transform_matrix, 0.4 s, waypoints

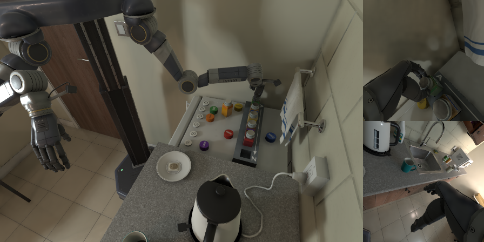R 425 -158 302, 0 0 -100, 100 0 0, 96, tips 15 -12 123, 21 106 124, 4 106 125, -13 107 122, -28 104 102. L 238 734 113, 0 0 -100, 61 -79 0, 31, tips 14 -23 125, 24 -70 126, 6 -69 126, -10 -43 56, -22 -42 51. Base. Camera 910 113 791, -68 18 -71, 32 94 -7
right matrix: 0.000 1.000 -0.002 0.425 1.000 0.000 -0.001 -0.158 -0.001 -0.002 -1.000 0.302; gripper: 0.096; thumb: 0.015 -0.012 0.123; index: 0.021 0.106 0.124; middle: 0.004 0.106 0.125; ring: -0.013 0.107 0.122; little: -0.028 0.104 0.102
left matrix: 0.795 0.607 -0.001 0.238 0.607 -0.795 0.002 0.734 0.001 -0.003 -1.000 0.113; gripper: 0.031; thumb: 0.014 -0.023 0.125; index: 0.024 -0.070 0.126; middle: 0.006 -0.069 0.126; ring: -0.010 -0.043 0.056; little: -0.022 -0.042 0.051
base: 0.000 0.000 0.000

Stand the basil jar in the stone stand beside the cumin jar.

right matrix: 0.000 1.000 -0.001 0.425 1.000 0.000 0.000 -0.158 0.000 -0.001 -1.000 0.302
left matrix: 0.795 0.606 -0.001 0.237 0.606 -0.795 0.003 0.733 0.001 -0.003 -1.000 0.111; gripper: 0.016; thumb: 0.016 -0.046 0.119; index: 0.022 -0.059 0.123; middle: 0.006 -0.058 0.122; little: -0.021 -0.041 0.052
